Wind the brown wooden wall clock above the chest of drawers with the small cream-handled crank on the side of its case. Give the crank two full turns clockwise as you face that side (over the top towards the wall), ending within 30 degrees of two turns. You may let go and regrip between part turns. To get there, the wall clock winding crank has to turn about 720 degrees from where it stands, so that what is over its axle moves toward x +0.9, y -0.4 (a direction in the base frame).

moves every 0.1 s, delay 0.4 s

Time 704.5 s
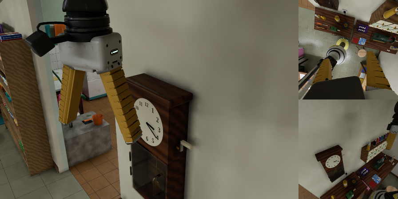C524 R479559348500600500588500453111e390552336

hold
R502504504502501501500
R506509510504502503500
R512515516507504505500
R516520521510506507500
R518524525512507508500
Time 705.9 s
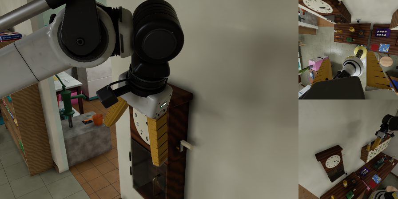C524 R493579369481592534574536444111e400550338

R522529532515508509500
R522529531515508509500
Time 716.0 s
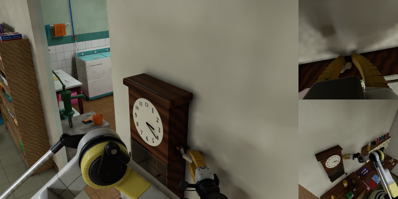C524 R541655459487500599500600500023e476587366

R486500489500499498490
R486491489501499498493
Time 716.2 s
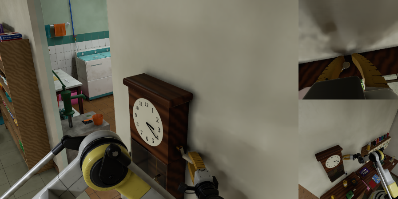C524 R540657458488499599500600501026e477588366

R485482488
R481477485
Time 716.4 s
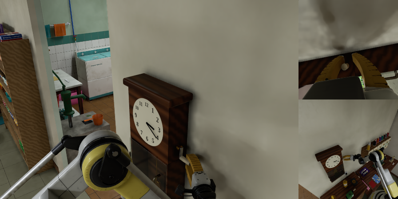C524 R537658456488500599499600500027e477587365

R481478485
R486480490
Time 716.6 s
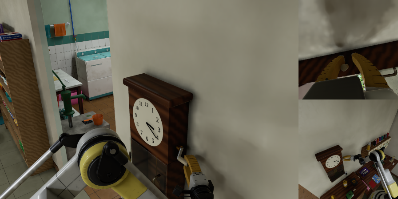C524 R536658455488501599498600499025e475585365

R488478492
R490473494
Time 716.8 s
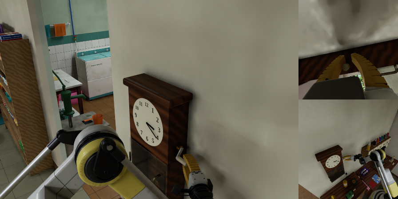C524 R534654454487501599499600499020e473582363

R495473498
R501475502
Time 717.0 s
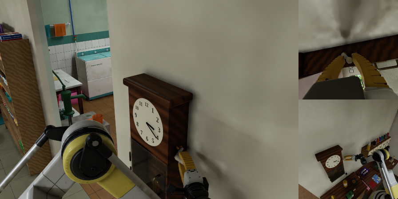C524 R530650450488500599500600500025e469578361

R504478505501499500506
R506483506
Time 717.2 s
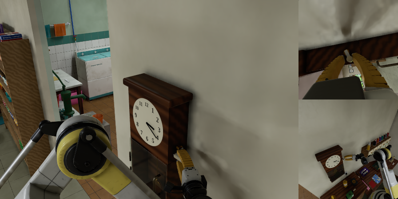C524 R528646448488500599500600500025e466574359

R506488507
R505491506
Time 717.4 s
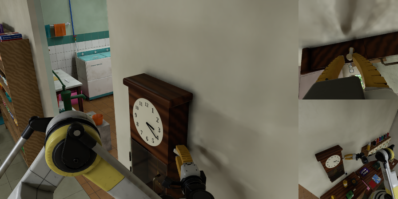C524 R527641448488501599500600499026e463571358

R504493505
hold
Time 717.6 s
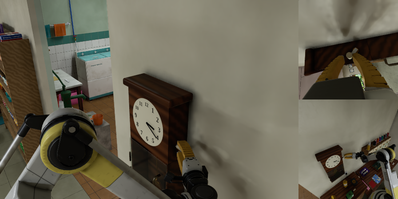C524 R529637449487501599500600499028e461570358

R501494503
hold
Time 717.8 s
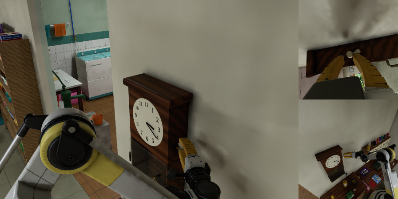C524 R530636450487501599500600499029e461570358

hold
hold
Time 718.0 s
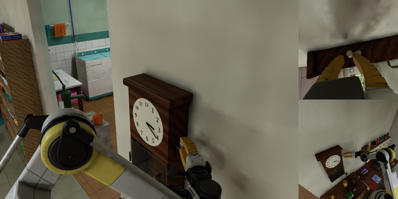C524 R531635451487501599500600499028e462570358

hold
hold
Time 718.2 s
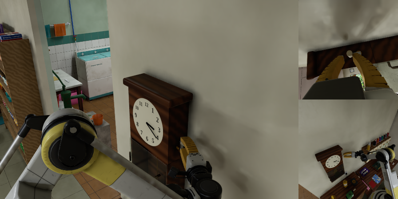C524 R531635451487501599500600499028e462570358

R498496495501500499540
R497497487501500499540
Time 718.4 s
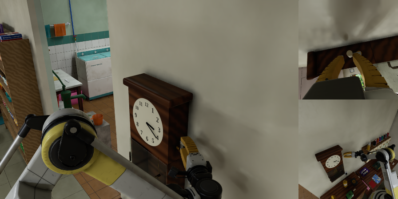C524 R531635451487501599500600499028e462570358

R498499473501500500540
R502501462501500500540
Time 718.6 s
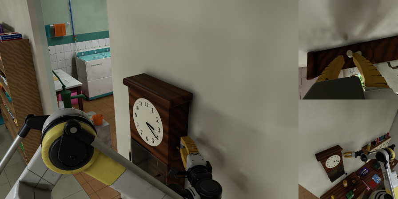C524 R531635451487501599500600499028e462570358

R507503458501500500540
R508504460500500500540
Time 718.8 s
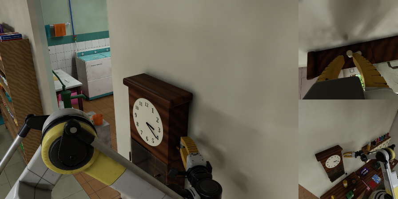C524 R531635451487501599500600499027e462570358

R506503464500500500540
R503501469500499500540
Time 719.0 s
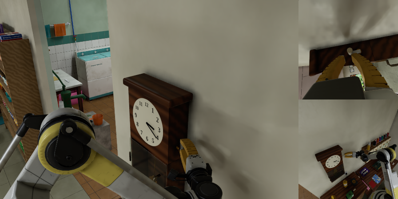C524 R531635446487500599500600499022e462569356

R502501478500499500540
R503501489500500500540
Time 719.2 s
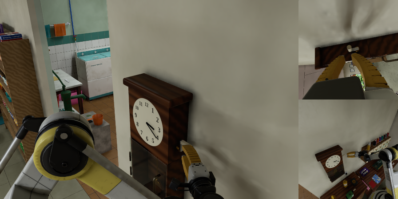C524 R532635436487500599500600500022e462569353

R502500496500500500540
R500500499499500500540
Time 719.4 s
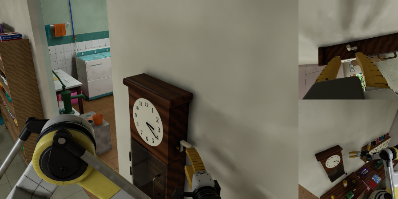C524 R533636429488500599500600500062e463569349

R499500500500500500528
hold
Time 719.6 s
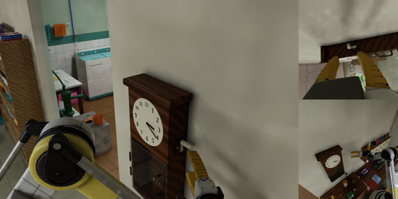C524 R534636423487500599500600500063e464570347

hold
hold
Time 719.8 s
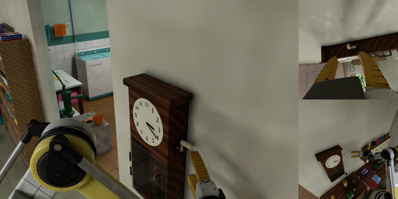C524 R534636422487500599500600500083e464570346

hold
hold
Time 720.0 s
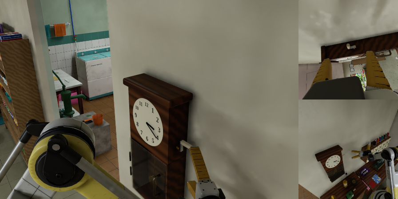C524 R534636422487500599500600500111e464569346

hold
hold
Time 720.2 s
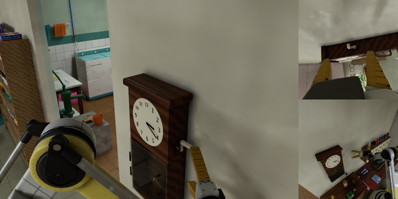C524 R534636422487500599500600500111e464570347

hold
hold
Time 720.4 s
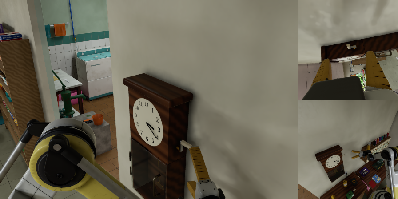C524 R534636422487500599500600500111e464570347

hold
hold
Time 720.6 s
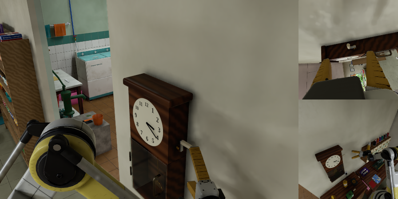C524 R534636422487500599500600500111e464570347

hold
hold
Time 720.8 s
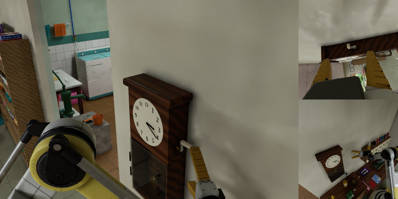C524 R534636422487500599500600500111e464570347

hold
hold
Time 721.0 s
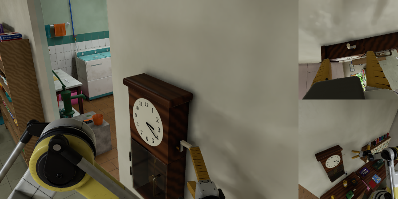C524 R534636422487500599500600500111e464570347

hold
hold
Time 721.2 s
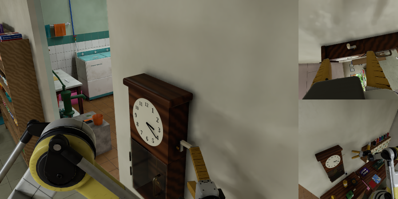C524 R534636422487500599500600500111e464570347

hold
hold
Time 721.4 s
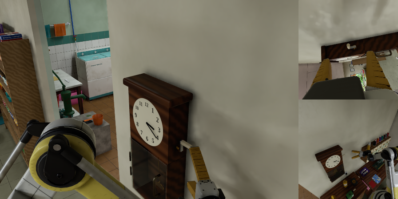C524 R534636422487500599500600500111e464570347

hold
hold
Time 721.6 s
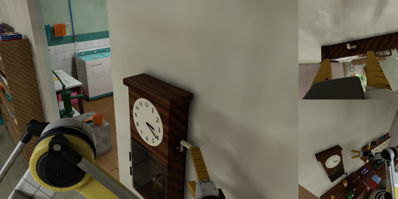C524 R534636422487500599500600500111e464570347

done
